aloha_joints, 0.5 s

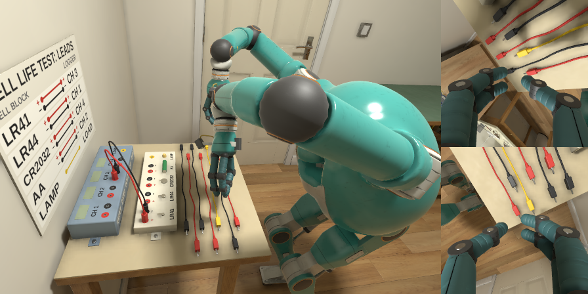R joints 143 95 -95 129 -65 81 -94, 399 -227 122, 0 13 -99, 90 -42 -6, 17, tips 0 -18 145, 12 17 147, -12 16 146. L joints 146 41 -101 108 -71 102 -36, 434 107 96, 5 55 -83, -57 -67 -48, 18, tips 0 18 146, 12 -17 147, -12 -17 146. Torso joints 322. Base. Camera 553 550 526, -18 -82 -55, -98 16 8
[2.542, 0.720, -1.760, 1.877, -1.238, 1.782, -0.632, 0.14, 0.000, 0.018, 0.146, 0.012, -0.017, 0.147, -0.012, -0.017, 0.146, 2.497, 1.665, -1.666, 2.256, -1.129, 1.408, -1.636, 0.14, 0.000, -0.018, 0.145, 0.012, 0.017, 0.147, -0.012, 0.016, 0.146, 0.322, 0.000, 0.000, 0.000]

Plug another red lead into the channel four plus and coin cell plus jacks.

[2.593, 0.552, -1.889, 1.863, -1.129, 1.819, -0.992, 0.14, 0.000, 0.017, 0.146, 0.012, -0.017, 0.146, -0.012, -0.017, 0.147, 2.495, 1.665, -1.667, 2.256, -1.130, 1.406, -1.637, 0.14, 0.000, -0.018, 0.145, 0.012, 0.017, 0.147, -0.012, 0.016, 0.146, 0.323, 0.000, 0.000, 0.000]
